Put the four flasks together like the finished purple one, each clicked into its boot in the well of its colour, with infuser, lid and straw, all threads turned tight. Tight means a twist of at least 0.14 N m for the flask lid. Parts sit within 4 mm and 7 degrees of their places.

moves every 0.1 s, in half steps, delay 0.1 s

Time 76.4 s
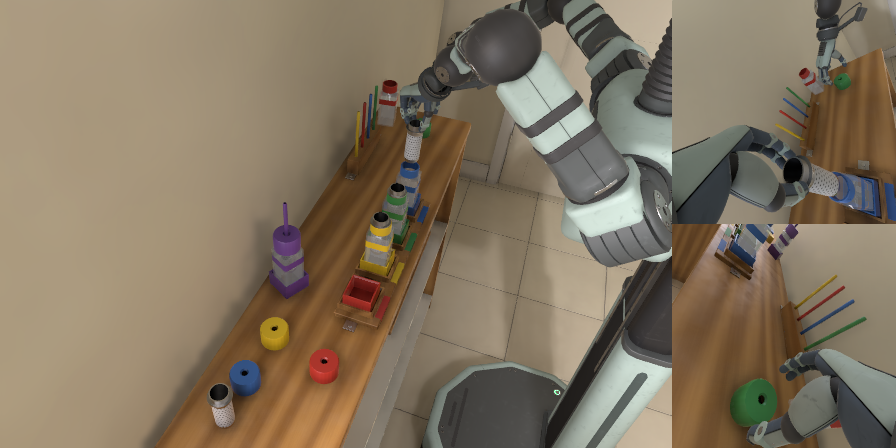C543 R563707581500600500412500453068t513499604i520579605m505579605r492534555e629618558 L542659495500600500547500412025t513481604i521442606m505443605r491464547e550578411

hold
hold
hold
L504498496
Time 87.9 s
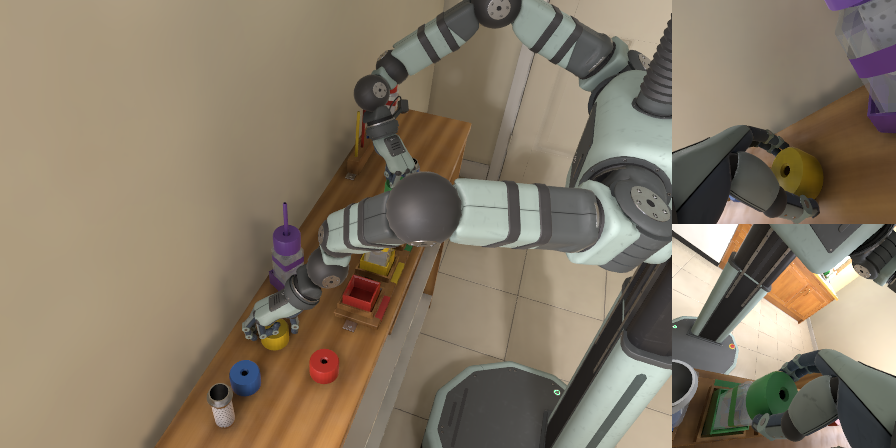C543 R532683472500600500553500415047t514509605i520567605m505568605r492536547e572596499 L473715404500600500599500514062t513498605i520423606m505423606r492466556e526612375

R508504502500548500500
R508504500500580500500
R506504500500606500500
R506504500500616500500
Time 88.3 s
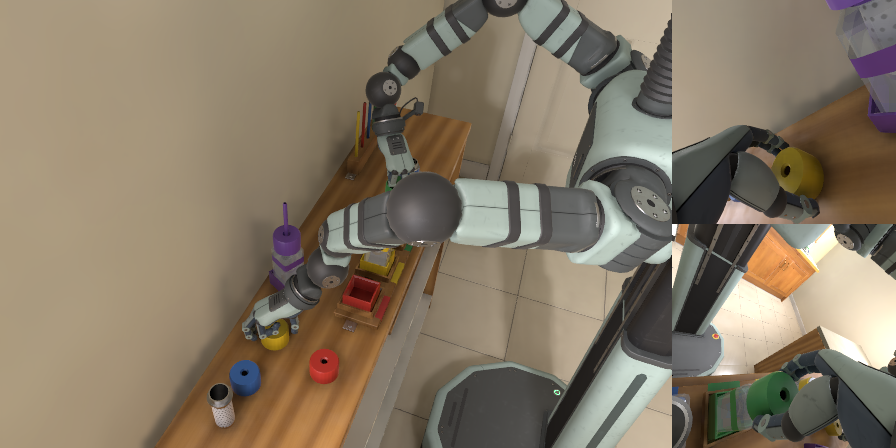C543 R533683472500600500511501401047t513509604i520567605m505568605r492536547e579587501 L472715404500600500599500514062t513498605i520423606m505423606r492466556e526612375

R506506500500620500500
R504506500500620500500
R504506502500620500500
R504506502502614500500
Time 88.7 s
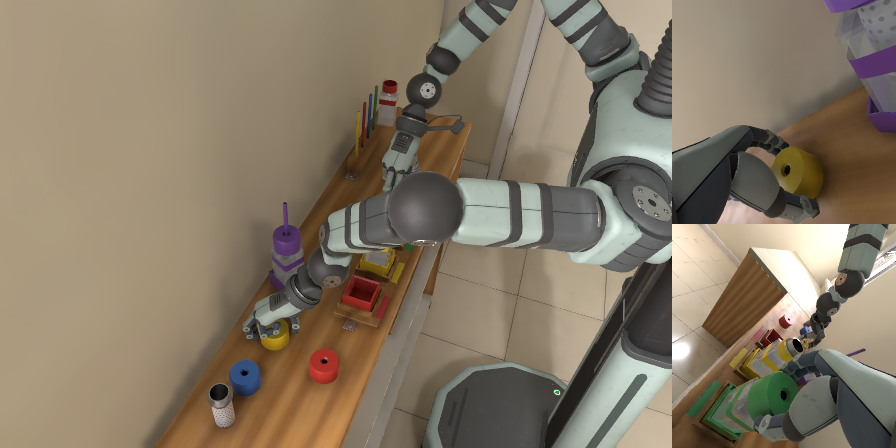C543 R532683472500600500431500428047t512509604i520567605m505568605r492536547e587576497 L473715404500600500599500514062t513498605i520423606m505423606r492466556e526612375

R506506502502608500500e510482440
R506506502500602500500e498498468
R506506502500600500500e482516476
R504506502500602500500e468530462
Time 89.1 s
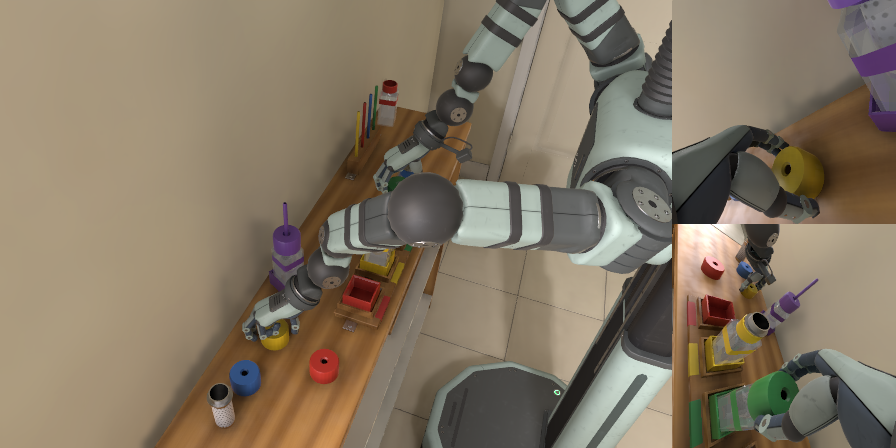C543 R532683472500600500400500498047t512509604i520568605m505568605r492536547e587574487 L473715404500600500599500514062t513498605i520423606m505423606r492466556e526612375

R504506500500608500500e456544458
R504504500500612500500e442566474
R506504500500614500500e442574476
R506504500500606502500e448576474
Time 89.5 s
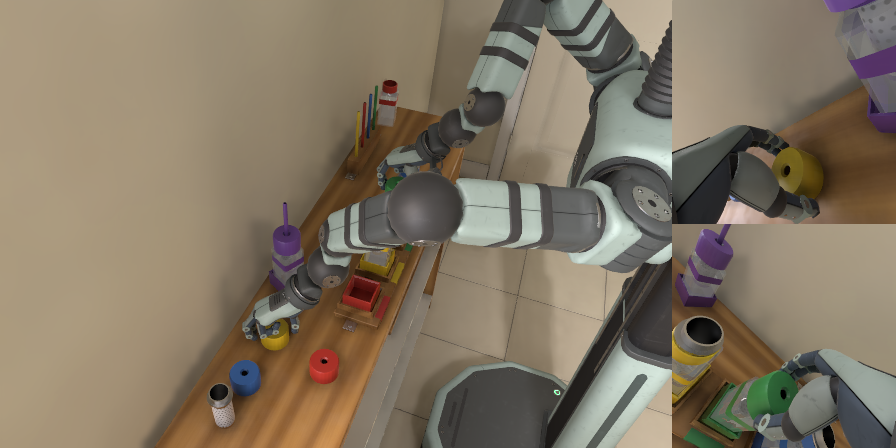C543 R532684472501600500429501570047t513509604i520568605m505569605r492536547e578585481 L472715404500600500599500514062t513498605i520423606m505423606r492466556e526612375

R506502498500582500500e460566482
R508504500500554500500e470552492
R506504500500526500500e484530496
hold
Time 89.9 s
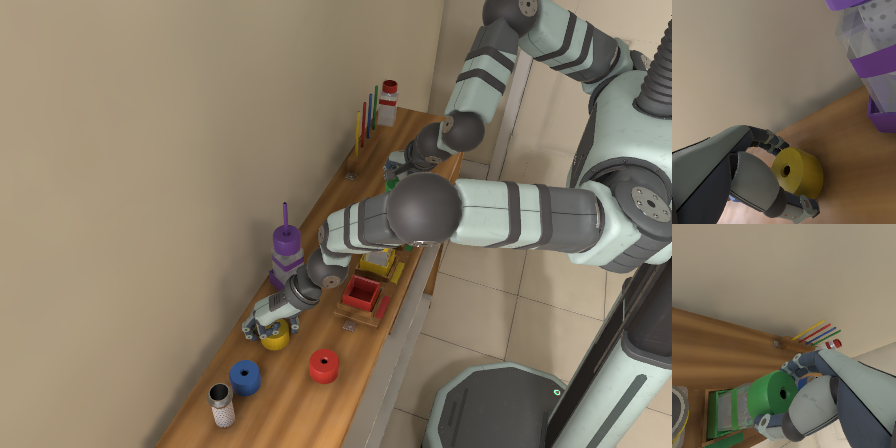C543 R532684472500600500473500596047t514509604i520568605m505568605r492536547e572595479 L472715404500600500599500514062t513498605i520423606m505423606r492466556e526612375

hold
Rt500516498i498491499
Rt500510499i499494499m500494499
R504502500t500502500i500499500m500499500
Rt500499500i501500500m500501500e502496494
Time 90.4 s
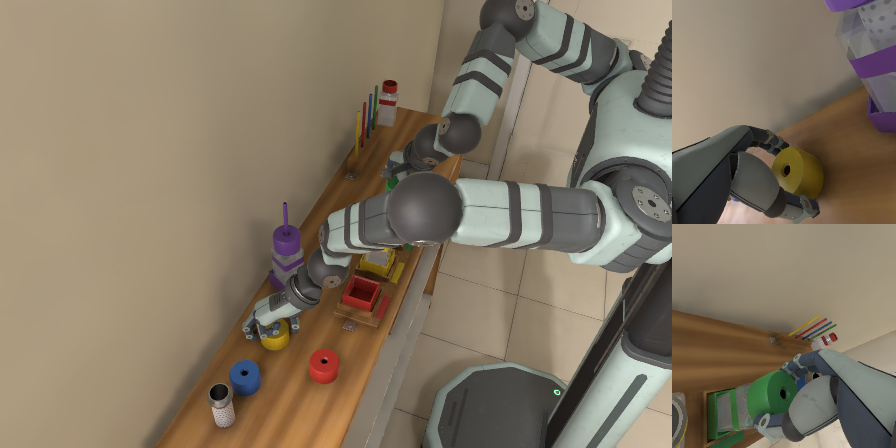C543 R532684472500600500475500597047t513509604i520568605m505568605r492536547e572595479 L472715404500600500599500514062t513498605i520423606m505423606r492466556e526612375

R506500500i500501500
R506500500498496500500i500501500m500501500
R502500498498478500500t500499500i500501500m500501500e508486504
R502502498500454500500t500496500i500504500m500504500e518468508
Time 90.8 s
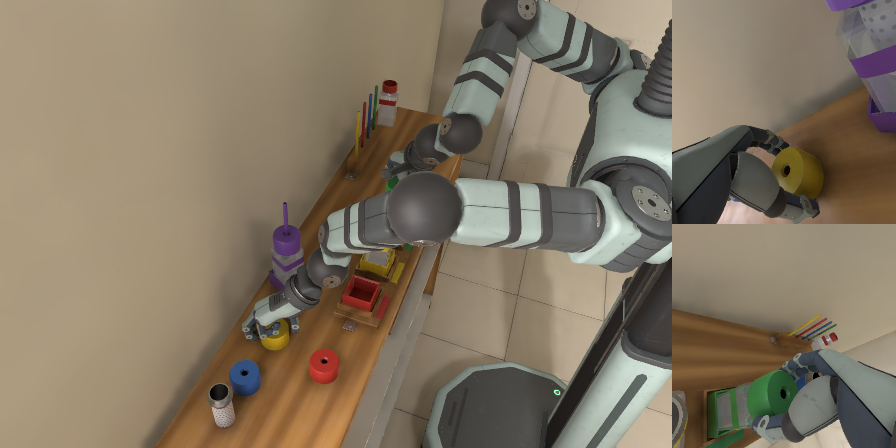C543 R532684472500600500472500596051t514507604i521570605m505570605r492536547e573593479 L472715404500600500599500514062t513498605i520423606m505423606r492466556e526612375

R504500500500422500500t500493500i500508500m500508500r500499503
R504498500500400500500t499495500i499507500m500506500r500498505
R504498502500392500500i499504500r500498506
R504500502500392500500i499500500r500499505
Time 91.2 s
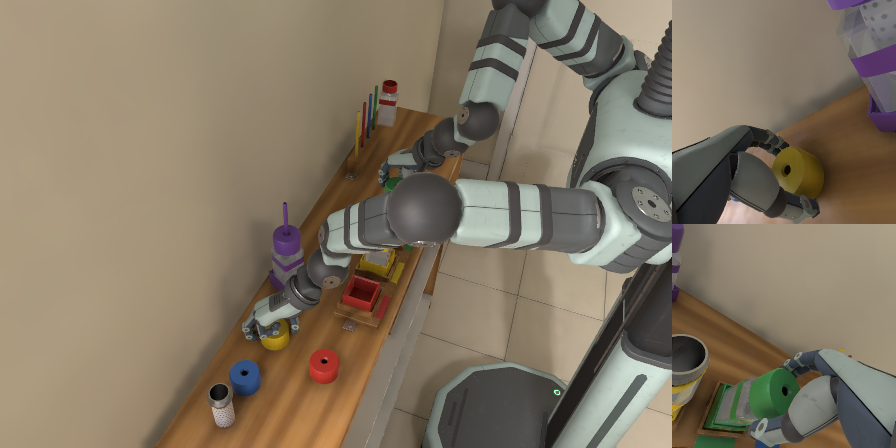C543 R532684472501600500422501562063t513502604i520578605m505577605r492534551e578584490 L473715404500600500599500514062t513498605i520423606m505423606r492466556e526612375

R504500502500394500500e538480600
R504502502500398500500r500500502e544476574
R504500500500398498500e538478550
R504496498500396498500e524496550
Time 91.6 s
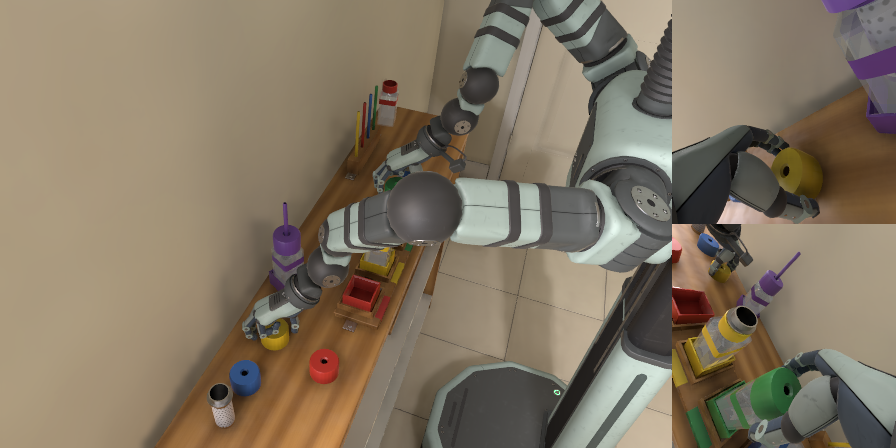C543 R533685472501600501401501489064t513501604i520577605m505577605r492534555e587579506 L472715405500600500599500514062t513498605i520423606m505423606r492466556e526612375

R502496500498392500500
R500500502498390500500
R500500504498390500500
R502498502500388500500
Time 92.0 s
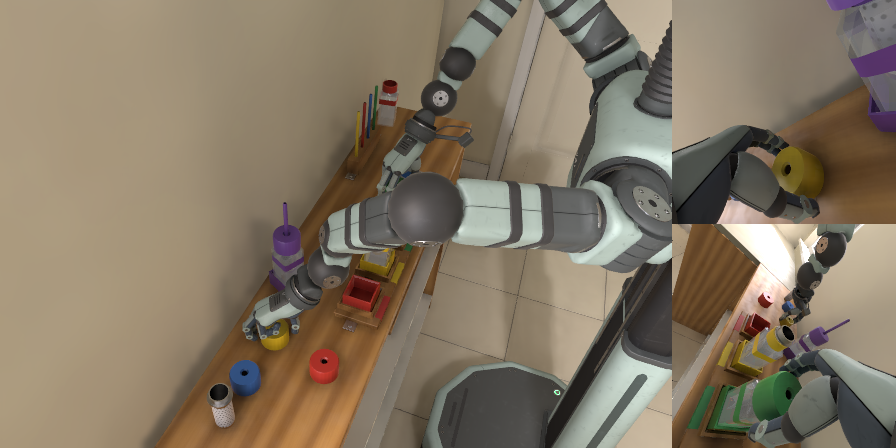C543 R533685472501600501439501421064t513501604i520577605m505577605r492534555e587584516 L472715404500600500599500514062t513498605i520423606m505423606r492466556e526612375

R502498500500388500500
R504498500500390500500
R504500500500390500500
R504500502500392500500
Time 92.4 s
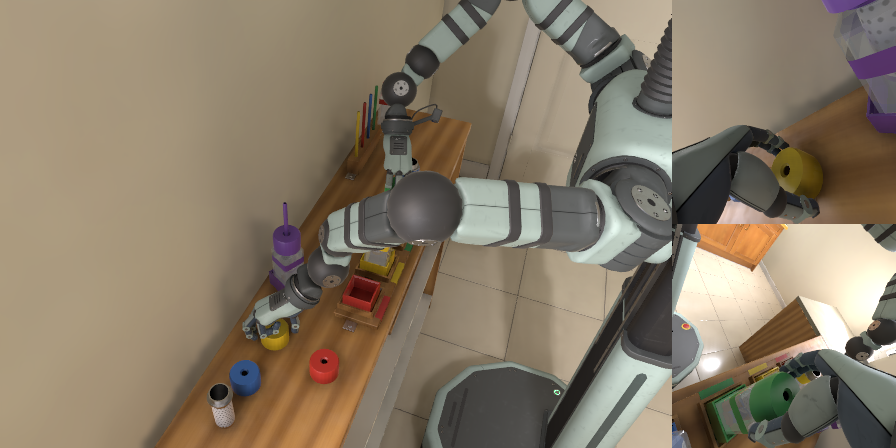C543 R533684472499600500517500401064t513501604i520577605m505577605r492534555e578592509 L472715404500600500599500514062t513498605i520423606m505423606r492466556e526612375

R504498502502390498500
R504498502502392498500
R502498500500392500500
R502498502500398500500
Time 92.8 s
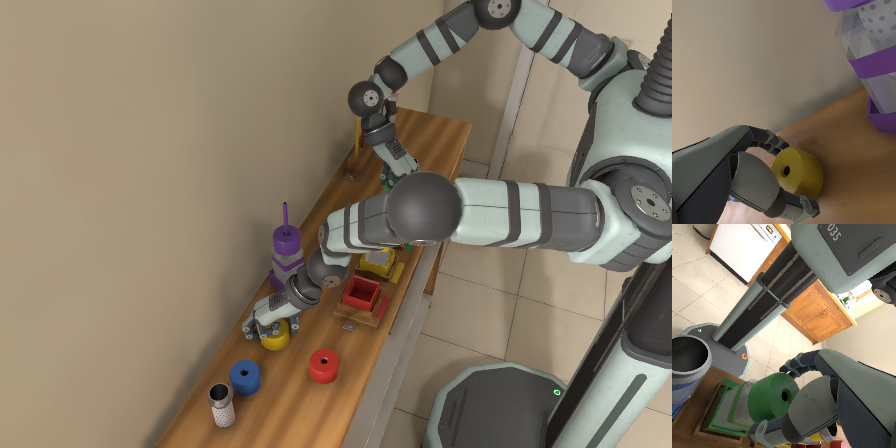C543 R533684472499600500584500446064t513501604i520577605m505577605r492534555e570600493 L472715404500600500599500514062t513498605i520423606m505423606r492466556e526612375

R504498502502432500500
hold
R504498504500498500500
hold
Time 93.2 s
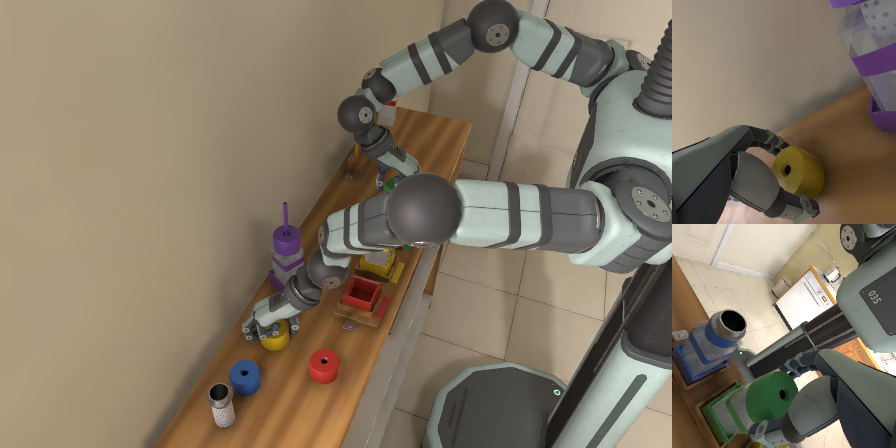C543 R532684472499600500599501484064t513501604i520577605m505577605r492534555e568602486 L472715404500600500599500514062t513498605i520423606m505423606r492466556e526612375

Rt500502500i500497500m500499500
Rt500506500i500494500m500495500
Ri500494500
Rt500505500i500494500m500495500
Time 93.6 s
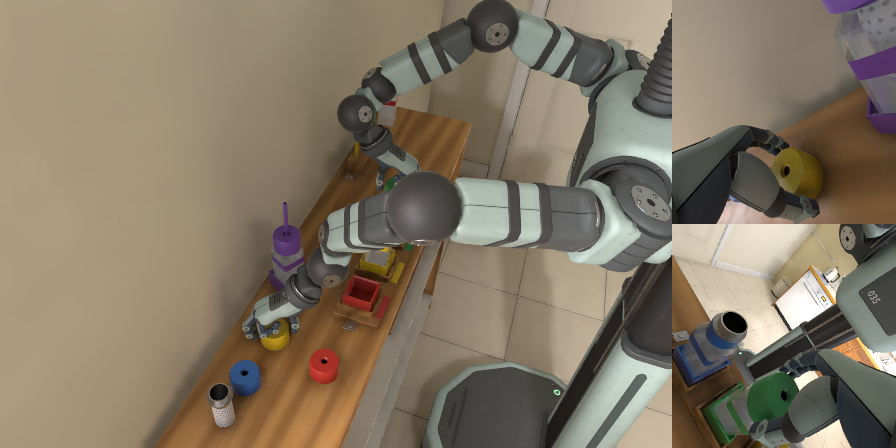C543 R532684473500600500599500483057t513505604i519573605m505574605r492534555e568602486 L472715404500600500599500514062t513498605i520423606m505423606r492466556e526612375

Rt500505500i500494500m500495500
Rt500505500i500494500m500495500
Rt500499500i501500500m500495500
Rt500499500m500495500
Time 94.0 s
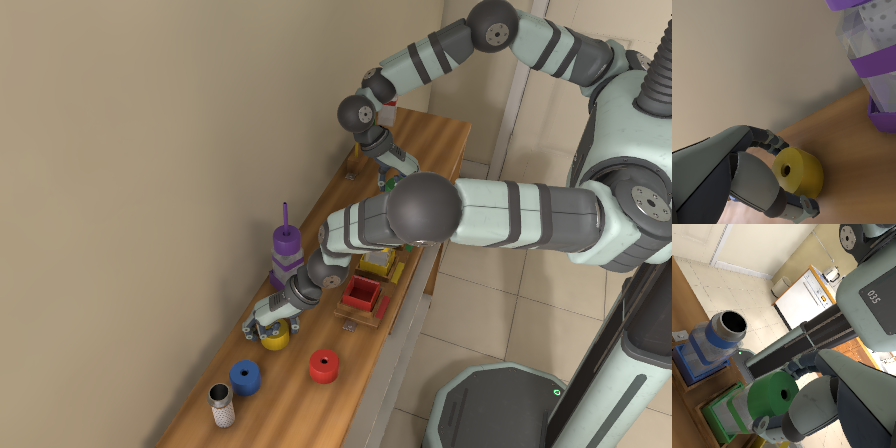C543 R532684473500600500599500483049t513507604i520568605m505569605r492534555e568602486 L472715404500600500599500514062t513498605i520423606m505423606r492466556e526612375

Rt500507500i500498500m500499500
Rt501514499i499494500m500497499r500500498
R504498502500502500500t501520498i499491499m500494498
R504498502500520500500t501517498r500500497
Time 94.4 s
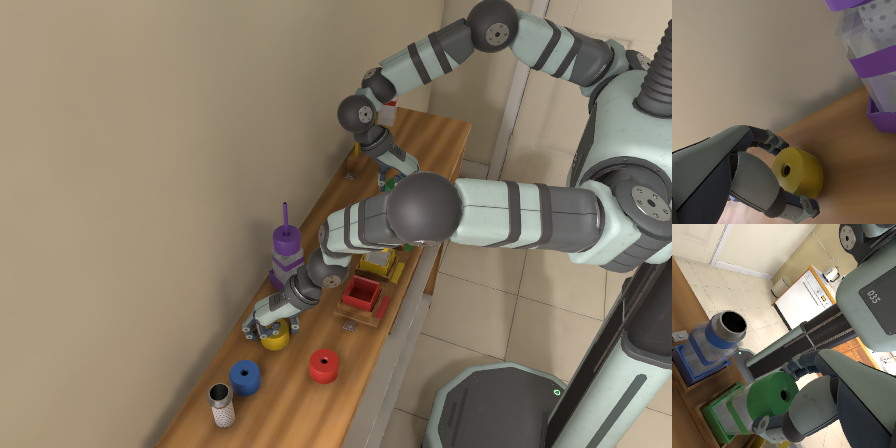C543 R532684473500600500599500483048t513508604i520568605m505568605r492534554e568602486 L472715404500600500599500514062t513498605i520423606m505423606r492466556e526612375

R504498504498544500500t501517498i499490499m500491498
R504498504498576500500i499491499r500500498
R504500504500604500500r500500498
R504498502500616500500
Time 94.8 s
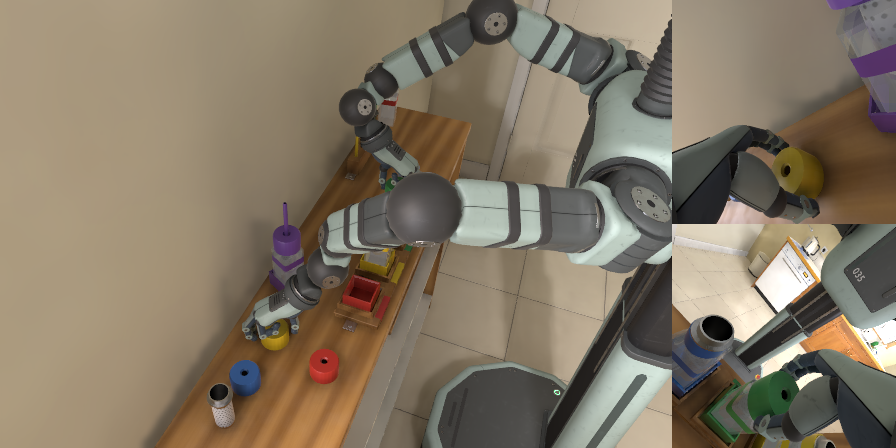C543 R532684473500600500583500444047t512509604i520567605m505568605r492534551e571598498 L472715404500600500599500514062t513498605i520423606m505423606r492466556e526612375

R506498500498618502500r500500498
R504500498498618502500e550462572
R504500498500618500500r500501498
R504500500500616500500
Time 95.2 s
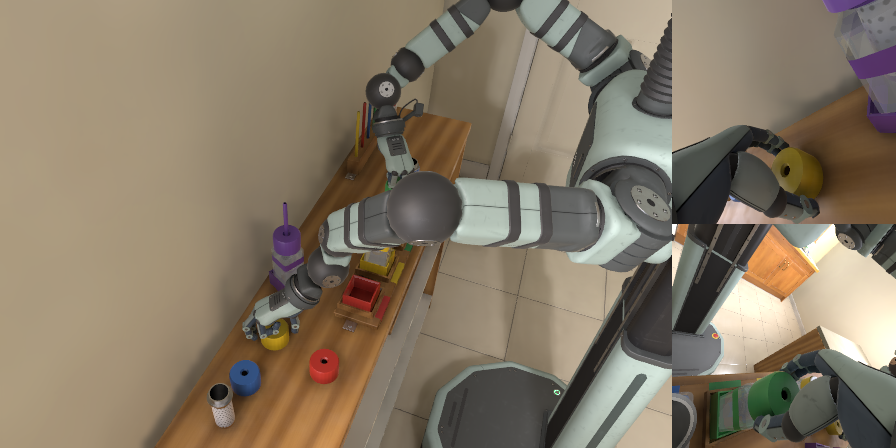C543 R532685473500600500508500400047t512509604i520567605m505568605r492534549e582589513 L473715404500600500599500514062t513498605i520423606m505423606r492466556e526612374

R502500500500616502500
R502500500500616502500e528470506
R502500500500616500500r500501499
R502500502500614500500e498470450
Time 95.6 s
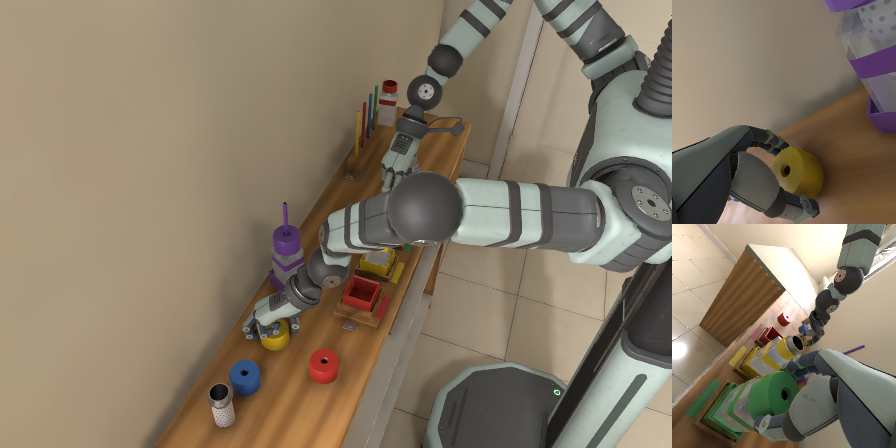C543 R532684472500600500429500430047t512509604i520567605m505568605r492535548e588582515 L473715404500600500599500514062t513498605i520423606m505423606r492466556e526612375

R502502500502608500500e484488450
R502502500502602500500e468514458
R502500500502598500500e456526446
R502500500500602500500
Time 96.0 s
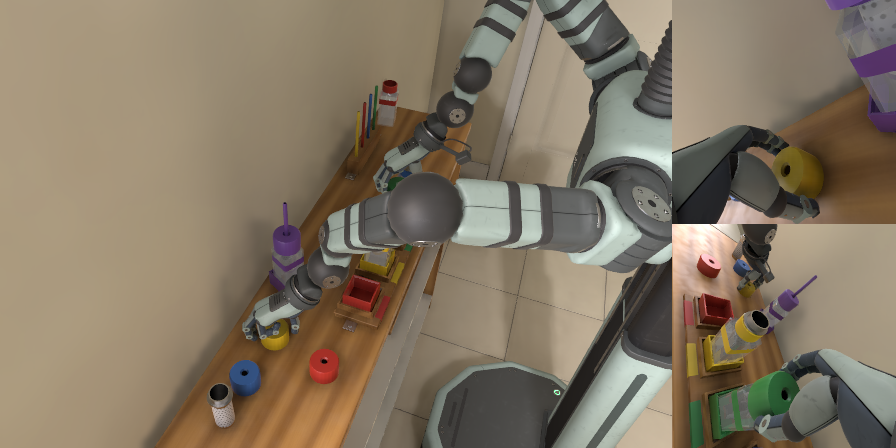C543 R532685472500600500400500501047t512509604i520567605m505568605r492536547e583582504 L472715404500600500599500514062t513498605i520423606m505423606r492466556e526612375

R502500500500610500500
R502500500502614500500e463528388
R502500500502612500500
R504500500500600500500e468554444
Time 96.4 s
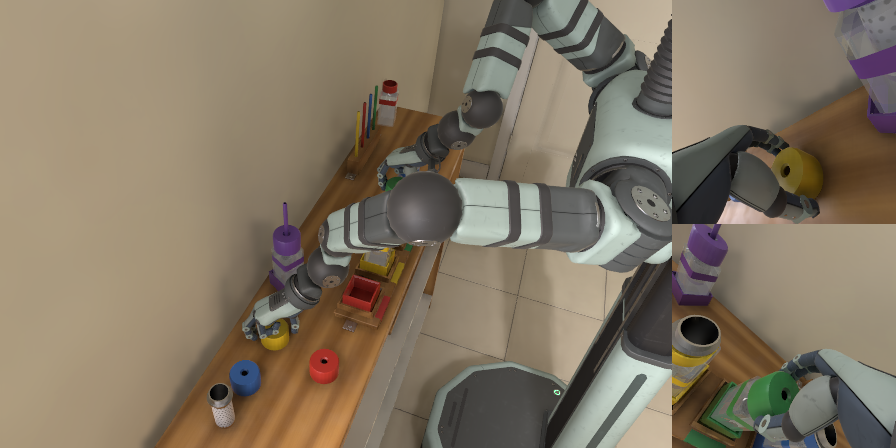C543 R532685472500600500432500573047t512509604i520567605m505568605r492536547e576587482 L472715404500600500599500514062t513498605i520423606m505423606r492466556e526612375

R504500500500576500500e472552472
R504500502500548500500e478542486
R504500502500522500500
hold
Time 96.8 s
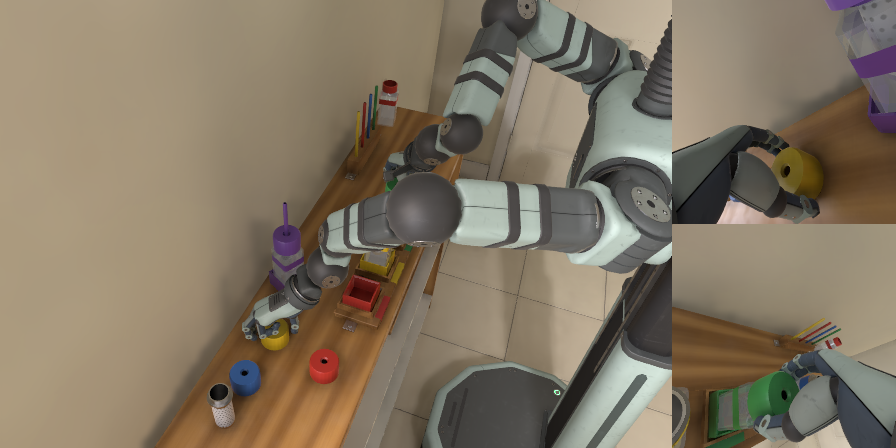C543 R532685473501600500474500597047t512509604i520567605m505568605r492536547e572595479 L472715405500600500599500514062t513498605i520423606m505423606r492466556e526612375

hold
hold
Rt502515498i499493499m500493499
R502496502t501506500i500497500m500497500
